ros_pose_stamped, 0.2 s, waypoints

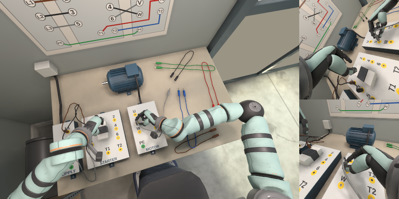R 458 66 102, -3 69 -72, 100 0 -5, 1, tips 14 29 104, 15 49 106, 6 38 53. L 461 221 176, 0 1 -100, -88 48 0, 10, tips 13 -23 104, 13 -55 106, 6 -37 62. Base. Camera 331 86 781, 30 -14 -94, -27 -96 6
right_pose: {position: {x: 0.4576, y: 0.0659, z: 0.1016}, orientation: {x: -0.662, y: -0.650, z: -0.248, w: 0.280}}
right_gripper: {position: 0.0014}
right_thumb: {thumb_x: 0.0137, thumb_y: 0.0294, thumb_z: 0.1045}
right_index: {index_x: 0.0149, index_y: 0.0490, index_z: 0.1057}
right_middle: {middle_x: 0.0058, middle_y: 0.0378, middle_z: 0.0525}
left_pose: {position: {x: 0.4613, y: 0.2208, z: 0.1763}, orientation: {x: -0.509, y: 0.861, z: 0.002, w: 0.003}}
left_gripper: {position: 0.0103}
left_thumb: {thumb_x: 0.0128, thumb_y: -0.0229, thumb_z: 0.1044}
left_index: {index_x: 0.0127, index_y: -0.0551, index_z: 0.1055}
left_middle: {middle_x: 0.0056, middle_y: -0.0366, middle_z: 0.0622}
base: {forward: 0.0000, left: 0.0000, turn_left: 0.000}

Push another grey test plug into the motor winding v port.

right_pose: {position: {x: 0.4587, y: 0.0642, z: 0.0973}, orientation: {x: -0.662, y: -0.650, z: -0.247, w: 0.280}}
right_gripper: {position: 0.0000}
right_thumb: {thumb_x: 0.0161, thumb_y: 0.0429, thumb_z: 0.1000}
right_index: {index_x: 0.0160, index_y: 0.0361, index_z: 0.1007}
right_middle: {middle_x: 0.0058, middle_y: 0.0379, middle_z: 0.0525}
left_pose: {position: {x: 0.4613, y: 0.2207, z: 0.1763}, orientation: {x: -0.509, y: 0.861, z: 0.003, w: 0.004}}
left_gripper: {position: 0.0102}
left_thumb: {thumb_x: 0.0127, thumb_y: -0.0230, thumb_z: 0.1044}
left_index: {index_x: 0.0126, index_y: -0.0549, index_z: 0.1055}
left_middle: {middle_x: 0.0055, middle_y: -0.0366, middle_z: 0.0624}
